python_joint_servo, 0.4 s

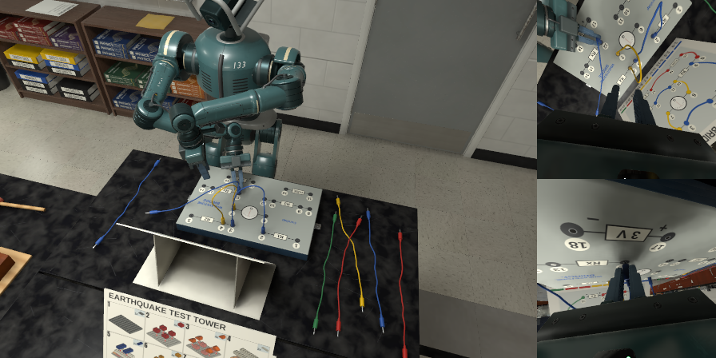R joints 84 -5 -119 112 -153 79 -69, 354 119 866, 63 30 -71, -43 90 0, 11. L joints 113 12 -106 72 -68 98 -10, 503 73 1083, -7 18 -98, 92 40 1, 26. Torso joints 405. Base. Camera 1206 442 1883, -66 -16 -73, -26 97 2
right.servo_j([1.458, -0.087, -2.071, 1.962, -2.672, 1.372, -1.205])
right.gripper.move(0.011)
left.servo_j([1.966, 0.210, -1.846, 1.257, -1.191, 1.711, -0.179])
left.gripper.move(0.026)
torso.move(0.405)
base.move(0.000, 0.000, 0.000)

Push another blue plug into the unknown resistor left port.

right.servo_j([1.438, -0.090, -2.094, 1.936, -2.683, 1.352, -1.202])
right.gripper.move(0.000)
left.servo_j([1.965, 0.209, -1.847, 1.251, -1.191, 1.712, -0.183])
